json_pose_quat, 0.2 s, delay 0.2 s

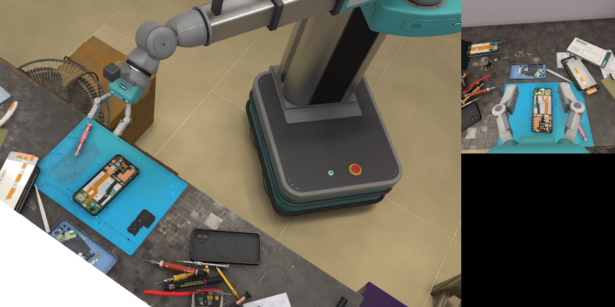R 379 -847 275, 59 -60 -55, -71 -70 0, 51. Camera 982 -867 1227, -45 23 -86, 21 97 15
{"arm": {"position": [0.379, -0.847, 0.275], "rotation": [0.184, 0.812, -0.338, 0.439], "gripper": 0.051}}

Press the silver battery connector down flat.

{"arm": {"position": [0.379, -0.847, 0.230], "rotation": [0.187, 0.808, -0.336, 0.447]}}
